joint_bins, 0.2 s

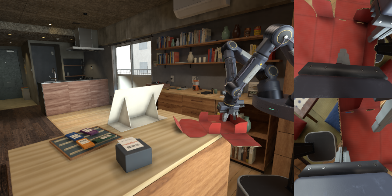R joints -7 56 13 117 -52 13 -23, 371 11 849, 1 35 -94, 100 -1 0, 3. L joints -5 52 -3 101 14 27 -97, 469 71 864, 0 -41 -91, -100 -4 1, 0. Torso joints 579. Base. Camera 905 1087 1206, 5 -98 -19, -100 -4 -2

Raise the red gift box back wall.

128 128 128 128 128 128 128 2 99 123 98 118 130 153 178 93 128 128 128 128
